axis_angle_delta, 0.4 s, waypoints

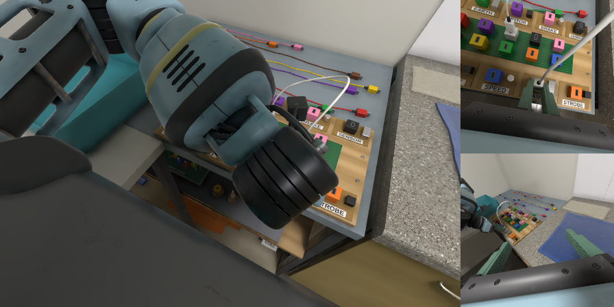R 412 -353 1101, 59 70 -40, 77 -64 1, 110. L 419 35 912, 58 -1 -81, 0 -100 1, 17. Base. Head 28 55. Camera 191 34 1253, 51 27 -82, 47 -88 0

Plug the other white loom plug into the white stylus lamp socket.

right position: 0.1 0.0 -0.1; rotation: -0.73 0.62 0.28 0.3
left position: 0.0 0.0 -1.2; rotation: 0.09 0.99 -0.11 1.4; gripper: 0.0
base: 0.0 0.0 0.0
